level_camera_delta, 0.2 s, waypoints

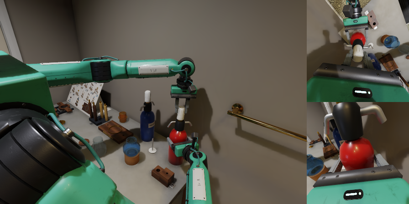R 143 556 702, -27 16 95, 96 0 28, 89. L 144 383 696, 0 100 0, -100 0 1, 33. Base. Camera 700, 1 44 90, 100 -3 0

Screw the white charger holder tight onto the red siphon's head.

R500500499500500500483 L500500500500561500491
